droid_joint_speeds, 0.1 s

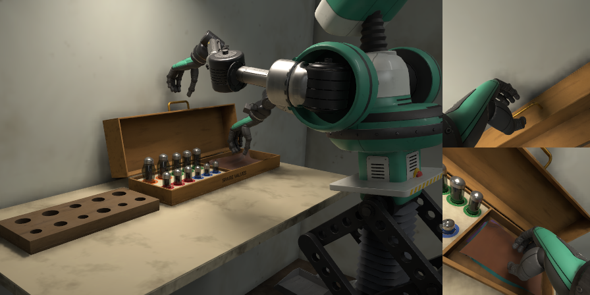R joints 50 29 -43 103 26 -84 39, 571 -100 867, 0 0 -100, 100 10 0, 30, tips 15 24 124, 21 69 125, 4 69 125, -12 70 122, -28 72 109. L joints 101 5 -72 48 44 -72 49, 742 21 1076, 20 2 -98, -97 -9 -21, 40, tips 15 -19 124, 21 -75 126, 4 -75 125, -12 -75 122, -27 -77 109. Torso joints 226. Base. Camera -437 1055 1209, 67 -71 -21, -72 -69 2

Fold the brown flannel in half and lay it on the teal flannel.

[0.02, -0.14, -0.07, -0.29, -0.09, 0.18, -0.03, 0.69, 0.000, 0.000, 0.000, 0.000, 0.000, 0.000, 0.000, 0.000, 0.000, 0.000, 0.000, 0.000, 0.000, 0.000, 0.000, 0.00, 0.00, 0.00, 0.00, 0.00, 0.00, 0.00, 0.58, 0.000, 0.000, 0.000, 0.000, 0.000, 0.000, 0.000, 0.000, 0.000, 0.000, 0.000, 0.000, 0.000, 0.000, 0.000, 0.000, 0.000, 0.000, 0.00]
